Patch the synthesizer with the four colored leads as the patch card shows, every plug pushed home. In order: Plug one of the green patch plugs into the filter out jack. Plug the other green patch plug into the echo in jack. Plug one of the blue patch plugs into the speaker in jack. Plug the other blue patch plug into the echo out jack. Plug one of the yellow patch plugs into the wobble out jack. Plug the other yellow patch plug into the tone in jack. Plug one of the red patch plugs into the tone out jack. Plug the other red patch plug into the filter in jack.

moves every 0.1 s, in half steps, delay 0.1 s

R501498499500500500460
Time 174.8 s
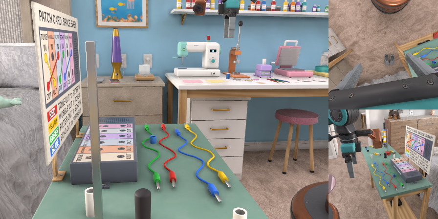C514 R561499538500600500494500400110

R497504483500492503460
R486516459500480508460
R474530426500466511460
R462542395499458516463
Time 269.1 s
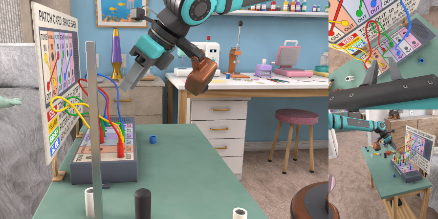C514 R479525413444581517530500595027

R541404489494500480500
R532424492495500485500
R524440495495500487500
R516460498
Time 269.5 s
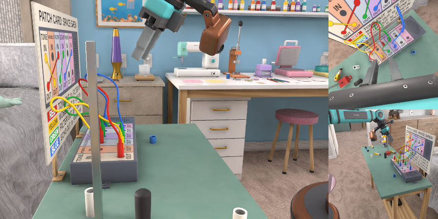C514 R486510411454587514530500595027

hold
hold
hold
hold
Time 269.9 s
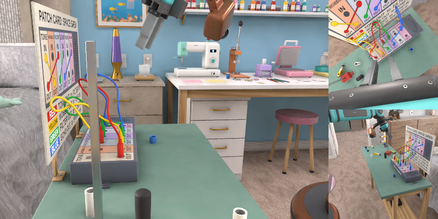C514 R488505410457589513530500596027

hold
hold
hold
hold
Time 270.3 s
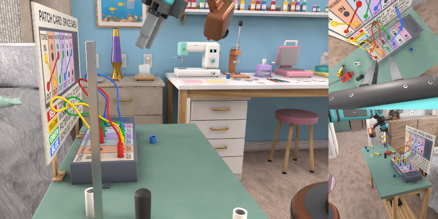C514 R488505410457589513530500595027

hold
hold
hold
hold
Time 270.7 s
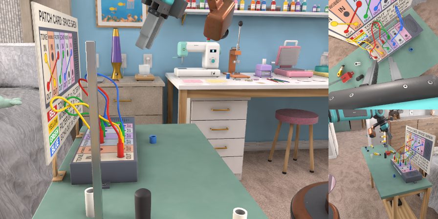C514 R488505410457589513530500595027

done
